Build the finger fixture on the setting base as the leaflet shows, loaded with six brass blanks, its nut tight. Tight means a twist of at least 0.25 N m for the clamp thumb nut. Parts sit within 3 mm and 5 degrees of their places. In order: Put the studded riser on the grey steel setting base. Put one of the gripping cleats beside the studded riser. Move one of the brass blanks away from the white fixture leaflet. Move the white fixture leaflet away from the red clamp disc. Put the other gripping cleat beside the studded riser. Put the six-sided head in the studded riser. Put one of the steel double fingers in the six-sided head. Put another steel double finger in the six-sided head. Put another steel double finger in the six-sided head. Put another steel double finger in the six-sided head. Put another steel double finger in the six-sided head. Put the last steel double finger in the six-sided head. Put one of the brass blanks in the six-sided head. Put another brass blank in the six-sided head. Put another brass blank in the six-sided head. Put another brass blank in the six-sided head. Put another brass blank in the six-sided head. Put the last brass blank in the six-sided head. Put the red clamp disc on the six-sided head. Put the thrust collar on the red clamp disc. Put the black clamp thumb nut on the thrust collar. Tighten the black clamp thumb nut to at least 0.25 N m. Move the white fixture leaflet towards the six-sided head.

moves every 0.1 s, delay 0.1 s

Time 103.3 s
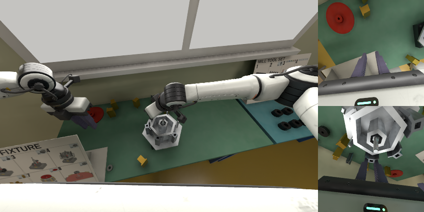C551 R490615331467587537425499434021e587543300 L423610307500600500600500498031e369531257 E501552

hold
hold
hold
R502496498500500499500
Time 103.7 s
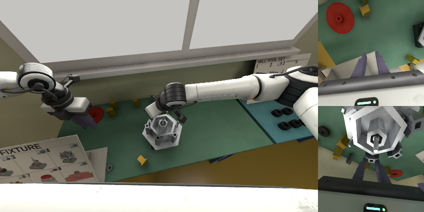C551 R490615331467587537425499434031e587543300 L423610307500600500600500498031e369531257 E501552

R504491495
R506486494
R509484495500501500509
R515487504501502501500
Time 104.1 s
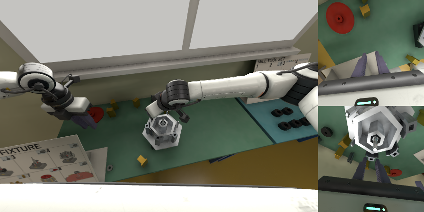C551 R493610329468587537425500434031e589540299 L423610307500600500600500498031e369531257 E501552

R521492516501504501500
R529500527501506502500
R537506533502507502500e527502486
R543512537503507502500e528502484
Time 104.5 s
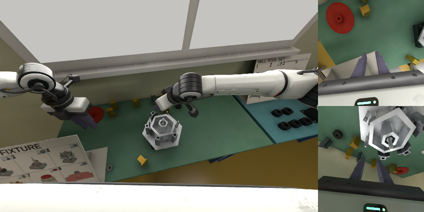C551 R506609339469585542419500441040e599540294 L423610307500600500600500498031e369531257 E501552

R545515539504507502500
R546518539504508501500
R546518539504508501500
R545518539504508502500
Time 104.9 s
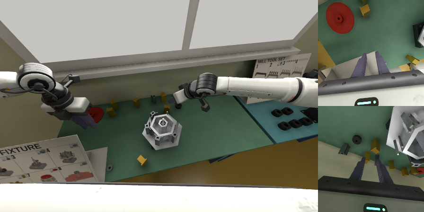C551 R526616356472582550413500450040e609543288 L423610307500600500600500498031e369531257 E501552

R545518539505508502500e510509490
R541517536504507501500e506505494
R536516532504506501500
R525514525503504501500
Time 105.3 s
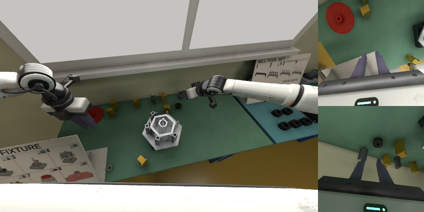C551 R544624372475578557408501460040e612547285 L423610307500600500600500498031e369531257 E501552

R514511517502503501500
R506506509
hold
hold
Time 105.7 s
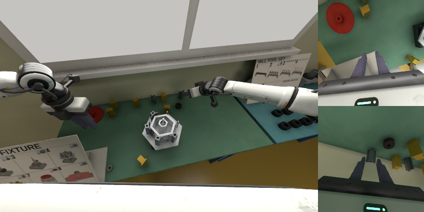C551 R548627377476577559408501462040e611549285 L423610307500600500600500498031e369531257 E501552

R497506504
R494513510500500501500
R491519515
R491522518
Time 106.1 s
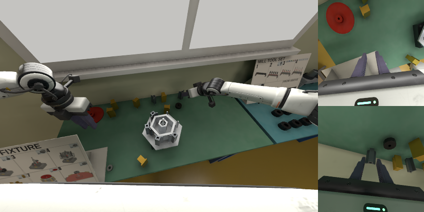C551 R545632381475577559408500462040e606552288 L423610307500600500600500498031e369531257 E501552

R493520515
R496515511500501500460
R498508506
hold
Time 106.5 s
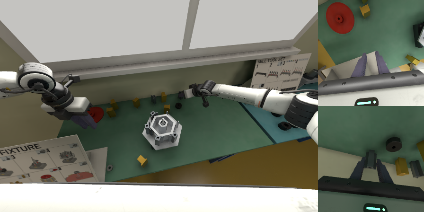C551 R543639386476577559407500463040e600556291 L423610307500600500600500498031e369531257 E501552

hold
hold
hold
R500499500
R500493497500499500500
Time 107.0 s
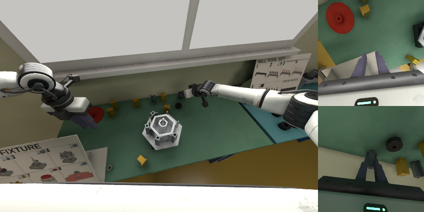C551 R543639386476577559407500463021e600556291 L423610307500600500600500498031e369531257 E501552

R499485493499497499500e508487499
R496477483498491498500e514478497
R493474471496484496500
R491473463495479496500
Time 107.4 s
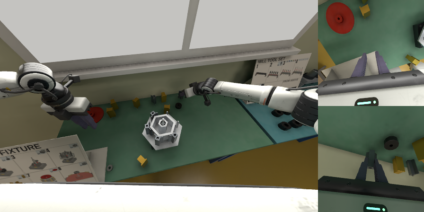C551 R542632380472579555411501454021e605548289 L423610307500600500600500498031e369531257 E501552

R489472458494476496500
R487472456495474497500
R486472456496473498500
R487472456496473500500
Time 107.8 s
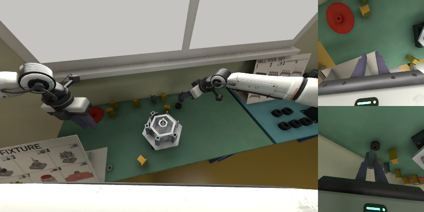C551 R537621362460585536434501425021e613540284 L423610307500600500600500498031e369531257 E501552

R487471455497472502500
R487471455499472503500
R487471455499473504500
R487472455500473506500
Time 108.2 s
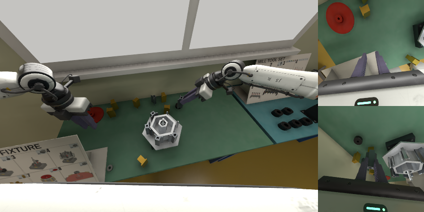C551 R532608342448584514470497405021e619538279 L423610307500600500600500498031e369531257 E501552

R487475455501473508500
R489482458501476507500
R491489463501479506500e505501494
R494498472501485505500
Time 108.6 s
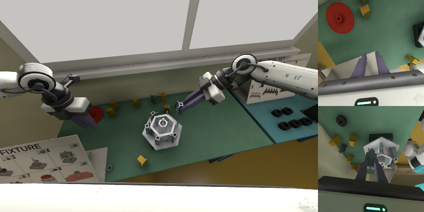C551 R527599324439579494507498400021e622539275 L423610307500600500600500498031e369531257 E501552

R497503483501491503500
R499503491501495502500
hold
hold
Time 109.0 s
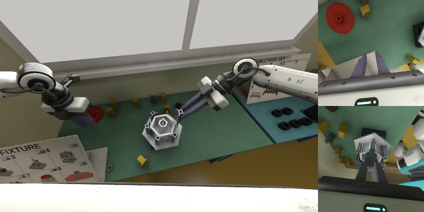C551 R526600317437576487520500402021e623540274 L423610307500600500600500498031e369531257 E501552

hold
R500502500
R500505500
R500507500
R500507501
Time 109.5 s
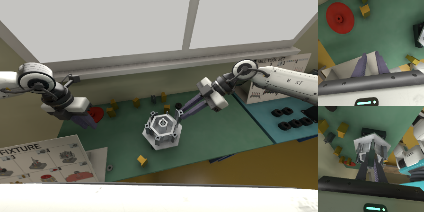C551 R526602317437576487520500402021e622541274 L423610307500600500600500498031e369531257 E501552

R500507500
R500509500
R499516500
R500519500
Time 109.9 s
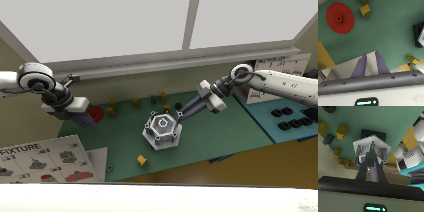C551 R526606317437576487520500402021e622543275 L423610307500600500600500498031e369531257 E501552

R500520500
R500519500
R500515500
R500511500
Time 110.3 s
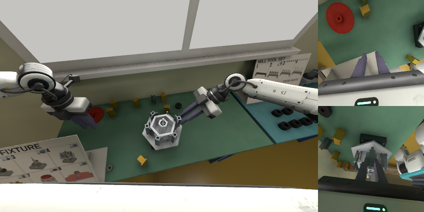C551 R526615317437576487520500402021e621547275 L423610307500600500600500498031e369531257 E501552

R500508500
R500505500
R500502500
hold
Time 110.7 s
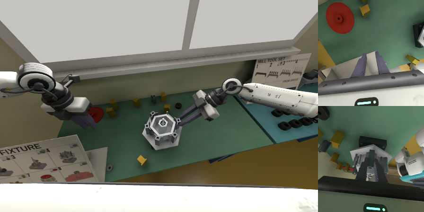C551 R526618317437576487520500402021e621548275 L423610307500600500600500498031e369531257 E501552

hold
R500501500500500500510
R500501500500500500509
hold
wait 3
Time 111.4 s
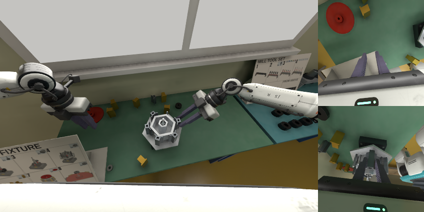C551 R526618317437576487520500402030e621548275 L423610307500600500600500498031e369531257 E501552

R502497500
R507491501
R512485503
R516480504
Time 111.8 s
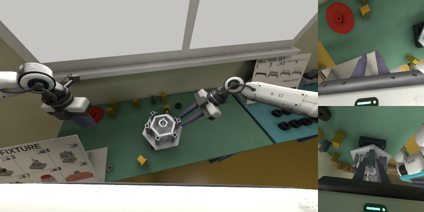C551 R529614318437576487520500402030e622546273 L423610307500600500600500498031e369531257 E501552

R515482503500500500514
R510488504501499499500
R502496508506495499500e498494504
R495503514512490498500
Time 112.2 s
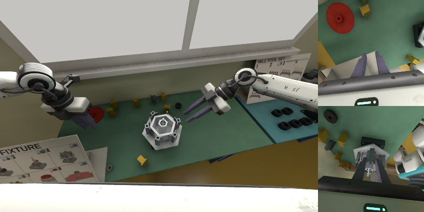C551 R533609320438577489523504403044e624543272 L423610307500600500600500498031e369531257 E501552

R489507520517486497500
R485509526522482496500
R483510529526479494500
R480510530527476493500
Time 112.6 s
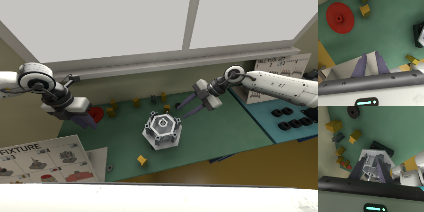C551 R527613331445583498548531418044e617544280 L423610307500600500600500498031e369531257 E501552

R477509531527475492500
R476509531527475490500
R476509531526475489500
R475509531525474488500
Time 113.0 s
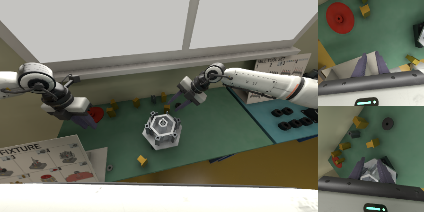C551 R517617344455588513579547460044e606545290 L423610307500600500600500498031e369531258 E501552

R475508531524474487500e467495521
R476508531524474486500e468494518
R476508531523474485500
R476509531522474484500
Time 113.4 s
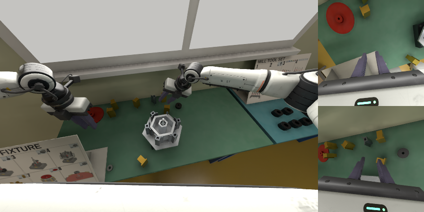C551 R506621358465589528594533512044e590544298 L423610307500600500600500498031e369531258 E501552

R477509529520475484500
R479510526517478484500
R484509522513484488500
R489509515508490492500
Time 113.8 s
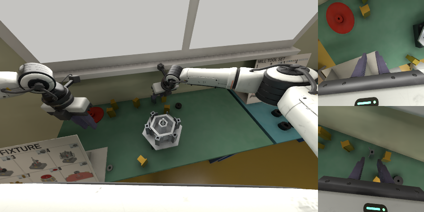C551 R496625370473587540588505548044e575544303 L424610307500600500600500498031e369531257 E501552

R495507508504495496500
R498503503
R500501501
hold
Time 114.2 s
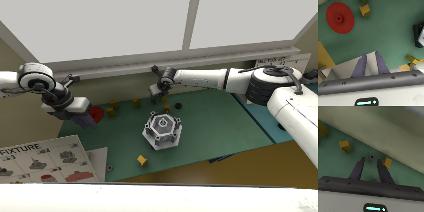C551 R495627372474587542585500552044e571545303 L423610307500600500600500498031e369531257 E501552

hold
R499506503500501500500
R497512507
R494519510
R493522512501500500500
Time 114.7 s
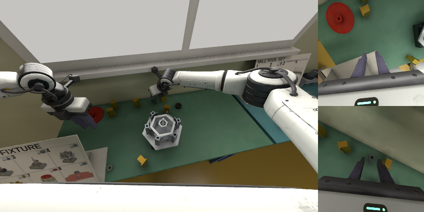C551 R494631374475587542586500551044e567549303 L423610307500600500600500498031e369531257 E501552

R494520510
R496514507501500500460
R498507504500500500460
R500502501500501500460
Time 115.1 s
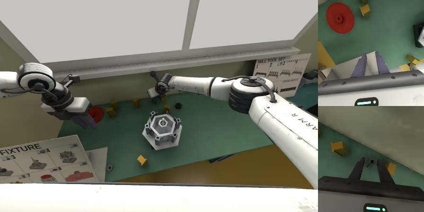C551 R492638378475587543586500551044e561553302 L423610307500600500600500498031e369531257 E501552

hold
R500500500500500500465
R500500500
R500499500
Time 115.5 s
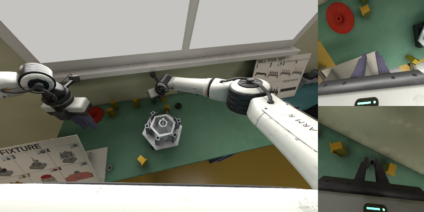C551 R492638378475587543586500551024e561553302 L423610307500600500600500498031e369531257 E501552

R502492499
R505484496
R515473490
R525465483
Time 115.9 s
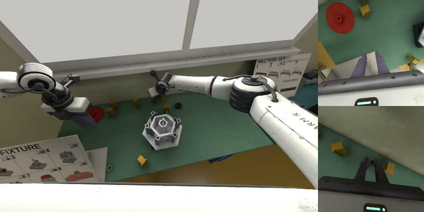C551 R493634376475587543586500551024e568549303 L423610307500600500600500498031e369531257 E501552

R535462482500500500500
R541466482501500499500
R544476482
R544488480501500498500
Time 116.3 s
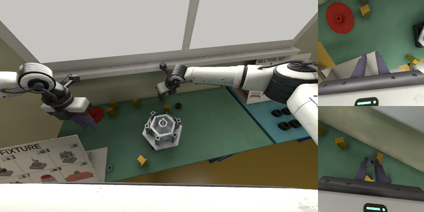C551 R509619368476586544586498551024e589538299 L423610307500600500600500498031e369531257 E501552

R541503477
R537517474
R529528471499500501500
R520532472498500502500
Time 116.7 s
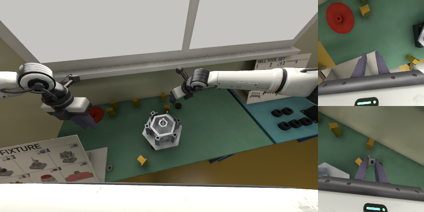C551 R527623358477586545586497551024e605540291 L423610307500600500600500498031e369531257 E501552

R512527479
R506518488499500501500
R502509495
hold
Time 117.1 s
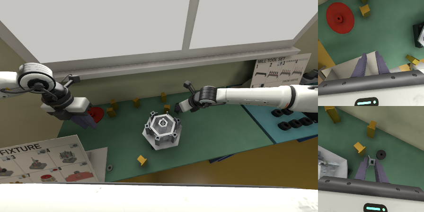C551 R531633350475587543586500551024e608545288 L423610307500600500600500498031e369531257 E501552

hold
hold
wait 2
R501501500
R501504501500501500500
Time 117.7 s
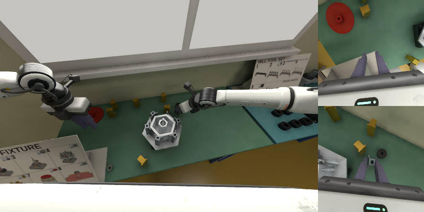C551 R531634350475587543586500551024e608545288 L423610307500600500600500498031e369531257 E501552

R501505501
R500505500500501500500
R500505499
R500505499
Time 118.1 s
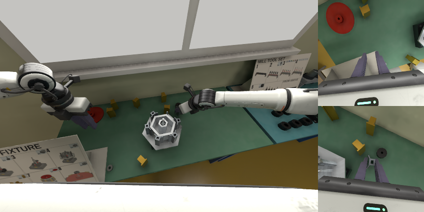C551 R532636350476587543587500549024e608546288 L423610307500600500600500498031e369531257 E501552

R500505500
R500504500
R500503500
R500503500
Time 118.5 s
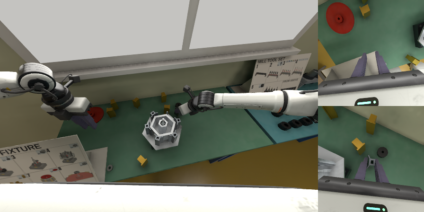C551 R531638350475587543587500549024e607547288 L423610307500600500600500498031e369531257 E501552

hold
hold
R500499500
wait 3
R500500500500500500512
hold
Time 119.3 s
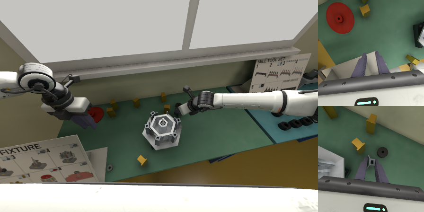C551 R531638350476587543587500549024e607547288 L423610307500600500600500498031e369531257 E501552

R500500500
hold
R501498499
R503494496
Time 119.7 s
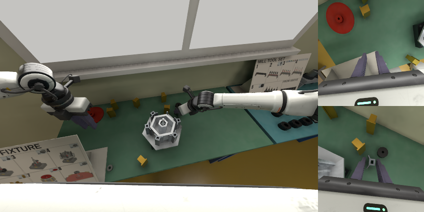C551 R531638350476587543587500549036e607547288 L423610307500600500600500498031e369531257 E501552

R505488492
R505481489
R505480490499501500504
R503487494496505502500
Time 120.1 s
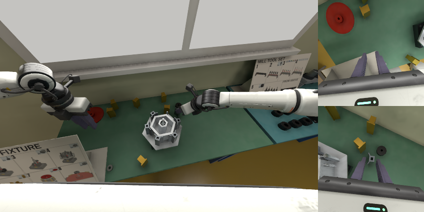C551 R534631346476587543587500549036e612544285 L423610307500600500600500498031e369531258 E501552

R501494499493511503500
R500498502489519505500
R500499503485526506500
R501499504483532506500
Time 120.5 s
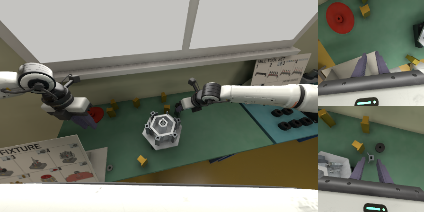C551 R534629347480592535597512522040e609543288 L423610307500600500600500498031e369531257 E501552

R500499504482536505500
R500499504482538504500
R500499504484539502500
R500498504485539500500e474498515
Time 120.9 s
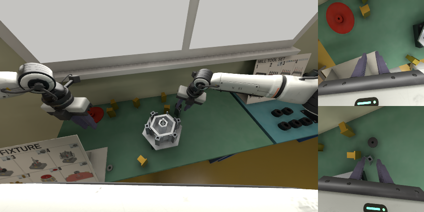C551 R534629348490598518591516462040e600544294 L423610307500600500600500498031e369531257 E501552

R500498504486537499500e474497514
R500498504488534498500
R500498503491528497500
R500498502495519497500
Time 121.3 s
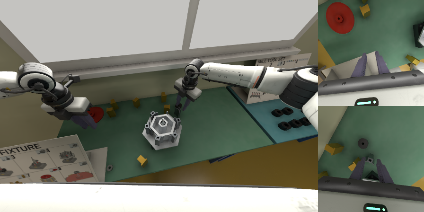C551 R534628350498600502560503420040e589543299 L423610307500600500600500498031e369531257 E501552

R500499501497511498500
hold
hold
R500506500
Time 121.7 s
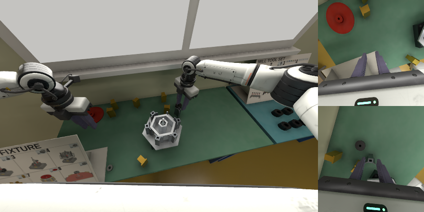C551 R534627350500600499552499414040e587543300 L423610307500600500600500498031e369531257 E501552

R500514501501499500500
R500522501
R500526500500499500500
R500523500
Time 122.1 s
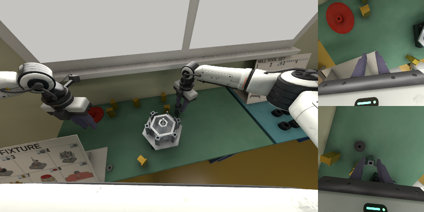C551 R534636350500600500553500415040e585548300 L423610307500600500600500498031e369531257 E501552

R500517500501500500460
R500509500
hold
hold
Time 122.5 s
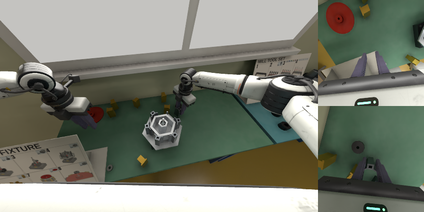C551 R534641350500600500553500415020e584550299 L423610307500600500600500498031e369531257 E501552

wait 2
R500498500
R499492499500499500500
R497482498500497500500
R491469494500492500500
